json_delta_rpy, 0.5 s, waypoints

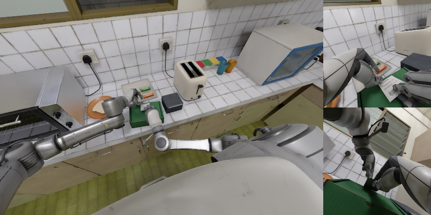R 548 -107 117, 88 4 -47, 47 -10 88, 0, tips 17 43 134, 18 56 136, 7 47 74, -11 45 65. L 625 -101 120, 9 -48 -87, -89 36 -29, 6, tips 16 -34 134, 17 -67 135, 7 -47 80, -11 -43 71. Base. Head -23 53. Camera 124 -29 693, 55 -24 -80, -39 -92 0

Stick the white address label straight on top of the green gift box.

{"right": {"position": {"x": -5.9, "y": 1.7, "z": -14.6}, "rotation": {"roll": -0.7, "pitch": -3.5, "yaw": 0.0}, "thumb": {"thumb_x": -0.2, "thumb_y": 3.6, "thumb_z": -0.8}, "index": {"index_x": 0.7, "index_y": -4.3, "index_z": -1.4}, "middle": {"middle_x": 0.0, "middle_y": 0.0, "middle_z": 0.6}, "ring": {"ring_x": 0.0, "ring_y": 0.0, "ring_z": 0.5}}, "left": {"position": {"x": -6.8, "y": -20.1, "z": -21.9}, "rotation": {"roll": 0.0, "pitch": -0.1, "yaw": 0.0}, "thumb": {"thumb_x": 0.3, "thumb_y": 0.9, "thumb_z": 0.4}, "index": {"index_x": -0.2, "index_y": 0.9, "index_z": 0.2}, "middle": {"middle_x": -0.1, "middle_y": -0.1, "middle_z": 0.1}, "ring": {"ring_x": 0.0, "ring_y": 0.0, "ring_z": -1.3}}, "base": {"forward": -0.2, "left": -0.1, "turn_left": 0.0}, "head": {"pan": 0.1, "tilt": 0.0}}
